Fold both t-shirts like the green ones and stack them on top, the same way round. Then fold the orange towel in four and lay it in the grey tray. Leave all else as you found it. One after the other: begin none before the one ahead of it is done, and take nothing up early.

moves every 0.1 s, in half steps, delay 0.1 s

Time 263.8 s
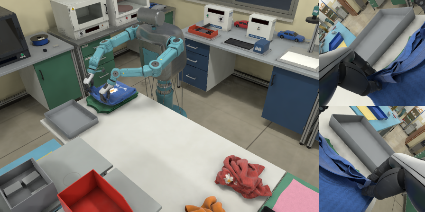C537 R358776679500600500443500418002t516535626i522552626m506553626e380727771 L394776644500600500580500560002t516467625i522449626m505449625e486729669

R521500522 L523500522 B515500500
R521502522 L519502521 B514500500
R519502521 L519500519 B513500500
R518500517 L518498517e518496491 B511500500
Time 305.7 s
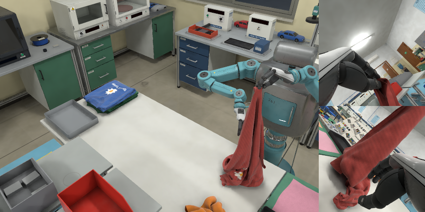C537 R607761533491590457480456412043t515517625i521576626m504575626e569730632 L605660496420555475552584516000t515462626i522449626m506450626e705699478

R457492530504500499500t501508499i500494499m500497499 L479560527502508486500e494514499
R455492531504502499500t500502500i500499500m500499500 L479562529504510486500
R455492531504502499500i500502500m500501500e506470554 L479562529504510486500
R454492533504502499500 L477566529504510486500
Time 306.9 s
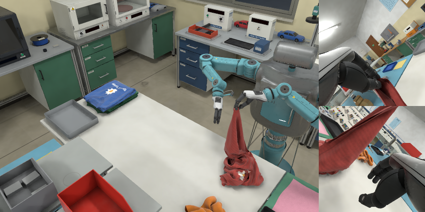C537 R577755555491594467476466409039t515520625i521575625m504574625e575716666 L591704517439579495579561506000t515462626i522449626m506450625e694711481

R451486543506502499500 L478576537499514482500
R451486543506502499500 L478576539499514482500
R451488543506502499500 L478576539499514482500
R451488543506502499500 L478574539499514484500
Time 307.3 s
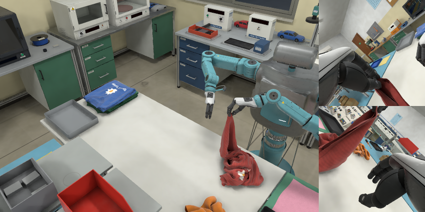C537 R567752565492595471475470408039t515520625i521575625m504574625e580715674 L587721525450586500586550497000t515462626i522449626m506450625e688716484

R451490543506502499500 L478574537499514484500e474514520
R451492541504502499500 L478572537499514484500e472510524
R451492541504502499500 L478570537499514484500
R453492539504502499500 L478570537499514484500
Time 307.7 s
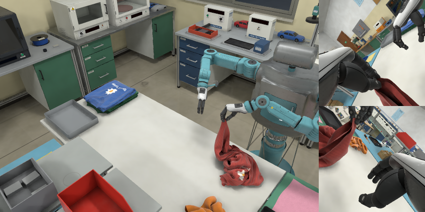C537 R556750574492596474473473407039t515520625i521575625m504574625e584713678 L582737533461592504591539487000t515462626i522449626m506450625e682719489

R453494539504502499500 L478570535501512484500
R456496537504502499500 L477566533501512484500
R458496536504502499500 L477566531496512485500
R458494536504502499500 L477562531496512487500e468500535
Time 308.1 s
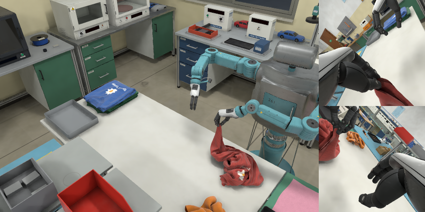C537 R546749582493597477472476407039t515520625i521575625m504574625e585713681 L578753541474596507594527478000t515462626i522449626m506450625e675724496

R458496534504504499500 L479560531496512487500e468490535
R460496532504504499500 L479556527496510487500e469498542
R463498530504502501500 L480554525496510489500
R465498529504502501500 L480550525496510489500
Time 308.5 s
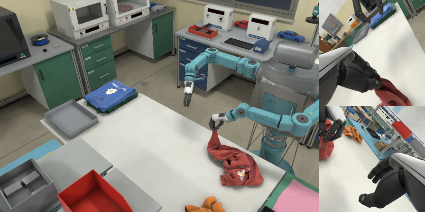C537 R537748590494598480470479407039t515520625i521575625m504574625e586713681 L573766547484599506594517469000t515462626i522449626m506450625e668724504

R468498525504502499500 L482548523496510489500
R470498524 L482544521497508491500
R474498522502502500500 L485540520497508491500
R479500519502502500500 L487534516497506493500
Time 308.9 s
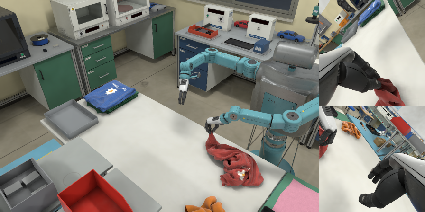C537 R530747595494598483469482407039t515520625i521575625m504574625e585713680 L569776552492600504592509462000t515462626i522449626m506451625e663727515

R486500512 L492520511
hold
hold
hold
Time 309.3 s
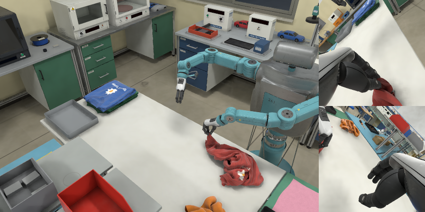C537 R527747598494598483468482407039t515520625i521575625m504574625e585713680 L568781554495600503591506460000t515462626i522449626m506451625e660729522

B500499500
B500495500
B500488500
B500479500
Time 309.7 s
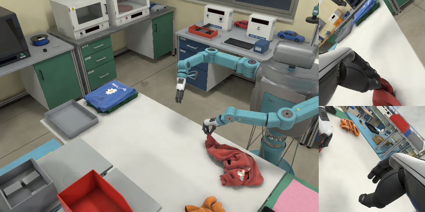C537 R526747599494598484468482407039t515520625i521575625m504574625e584713680 L567781555495600503591506460000t515462626i522449626m506451625e660729522

B500469500
B500461500
B500454499
B500448499
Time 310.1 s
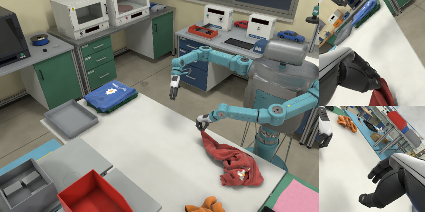C537 R516747609494598484468482407039t515520625i521575625m504574625e575713689 L556781565495600503591506460000t515462626i522449626m506451625e651729531

B500443500
B499439500
B499435500
B500433499
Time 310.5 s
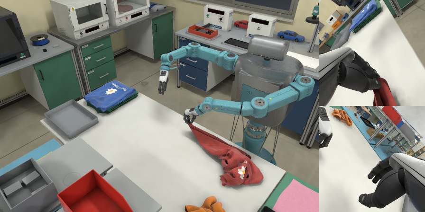C537 R497747627494598484468483407039t515520625i521575625m504574625e558713706 L538781583495600503591506460000t515462626i522449626m506451625e633729548

B500432499
L498500500500502498500 B500432500
L500500500 B500433500
L500500500500500500500 B500435499
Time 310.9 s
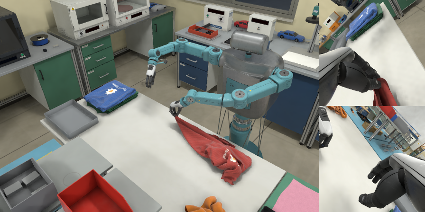C537 R475747649494598483468482407039t515520625i521575625m504574625e536713727 L516781604496600503591505459000t515462626i522449626m506451625e611729569

B500439499
B500444500
B499449500
B499456500
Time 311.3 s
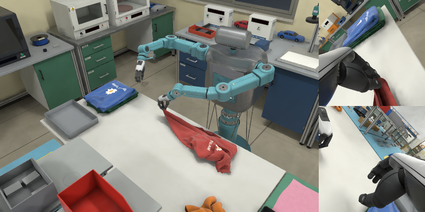C537 R456748667494598483468482407039t515520625i521575625m504574625e516713747 L497781623496600503591505459000t515462626i522449626m506451625e591729589

B500463500
B500471500
B500480500
R502498498 B500489500
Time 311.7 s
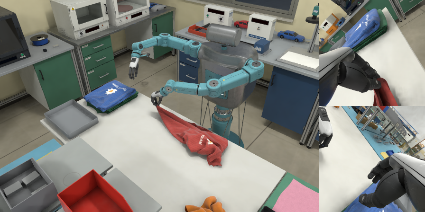C537 R445748678494598483467482407039t515520625i521575625m504574625e504713759 L486781634496600503591505459000t515462626i522449626m506451625e579729600

hold
hold
hold
hold
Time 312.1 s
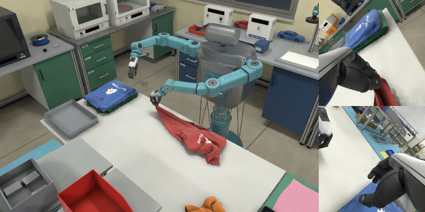C537 R444747679494598483468482407039t515520625i521575625m504574625e502713760 L485781635495600503591505459000t515462626i522449626m506451625e577729602

hold
hold
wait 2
L502514498502502502500
L503530496501504506500
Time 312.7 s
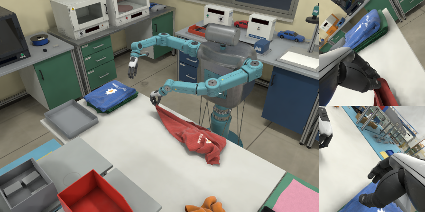C537 R444747679494598483468482407039t515520625i521575625m504574625e502713760 L485781635495600503591505459000t515462626i522449626m506451625e577729602

L503542496503504509500
L505546497503504509500
L505542497503504507500
L503536496503504507500
